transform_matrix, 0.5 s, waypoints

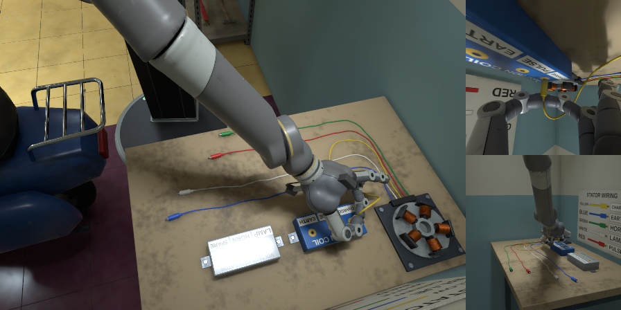R 668 525 69, 41 73 -55, -88 48 -2, 0, tips 0 -12 156, 30 108 170, 0 9 158, -30 107 171. Camera 824 208 674, -47 6 -88, 5 100 4
matrix: -0.251 -0.878 0.407 0.668 -0.492 0.478 0.727 0.525 -0.833 -0.018 -0.552 0.069; gripper: 0.000; thumb: 0.000 -0.012 0.156; index: 0.030 0.108 0.170; middle: 0.000 0.009 0.158; ring: -0.030 0.107 0.171

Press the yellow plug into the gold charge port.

matrix: -0.252 -0.879 0.405 0.668 -0.496 0.477 0.725 0.524 -0.831 -0.018 -0.556 0.055; thumb: 0.000 0.006 0.144; index: 0.030 0.102 0.174; middle: 0.000 -0.022 0.136; ring: -0.030 0.098 0.175
